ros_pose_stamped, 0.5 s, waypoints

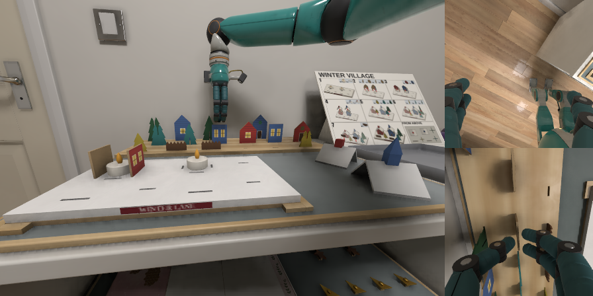R 572 -318 106, -6 4 -100, -88 47 7, 9, tips 0 -14 146, 12 12 147, -12 12 147. L 423 303 211, 0 0 -100, 0 -100 0, 126, tips 0 75 145, 12 -74 147, -12 -74 147. Base. Head -34 14. Camera 168 -53 127, 80 -55 -25, -57 -82 0
right_pose: {position: {x: 0.5721, y: -0.3183, z: 0.1058}, orientation: {x: 0.514, y: -0.857, z: -0.033, w: 0.015}}
right_gripper: {position: 0.0087}
right_thumb: {thumb_x: 0.0000, thumb_y: -0.0137, thumb_z: 0.1457}
right_index: {index_x: 0.0115, index_y: 0.0120, index_z: 0.1466}
right_middle: {middle_x: -0.0115, middle_y: 0.0122, middle_z: 0.1469}
left_pose: {position: {x: 0.4228, y: 0.3034, z: 0.2106}, orientation: {x: -1.000, y: 0.000, z: 0.002, w: 0.002}}
left_gripper: {position: 0.1261}
left_thumb: {thumb_x: 0.0000, thumb_y: 0.0751, thumb_z: 0.1454}
left_index: {index_x: 0.0115, index_y: -0.0741, index_z: 0.1465}
left_middle: {middle_x: -0.0115, middle_y: -0.0741, middle_z: 0.1465}
base: {forward: 0.0000, left: 0.0000, turn_left: 0.000}
head: {pan: -0.601, tilt: 0.249}

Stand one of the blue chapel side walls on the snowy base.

right_pose: {position: {x: 0.5715, y: -0.3174, z: 0.0805}, orientation: {x: 0.514, y: -0.857, z: -0.033, w: 0.015}}
right_gripper: {position: 0.0123}
right_thumb: {thumb_x: 0.0000, thumb_y: -0.0157, thumb_z: 0.1457}
right_index: {index_x: 0.0115, index_y: 0.0140, index_z: 0.1466}
right_middle: {middle_x: -0.0115, middle_y: 0.0142, middle_z: 0.1469}
left_pose: {position: {x: 0.4229, y: 0.3033, z: 0.2106}, orientation: {x: -1.000, y: 0.000, z: 0.002, w: 0.002}}
base: {forward: -0.0001, left: -0.0001, turn_left: 0.000}
